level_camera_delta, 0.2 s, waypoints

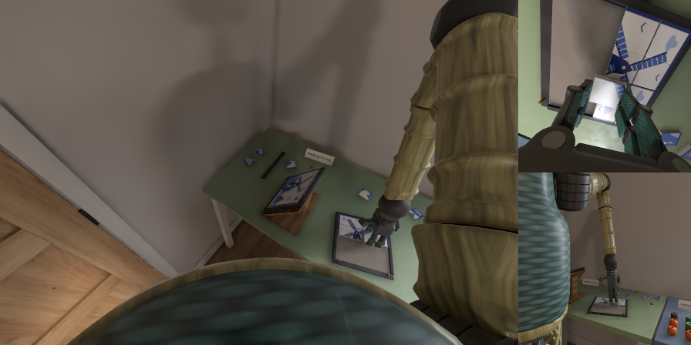R 457 821 347, 12 99 -3, 28 0 96, 49. Camera 883, 0 77 64, 100 0 0

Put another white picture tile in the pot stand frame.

R503512499500501500493
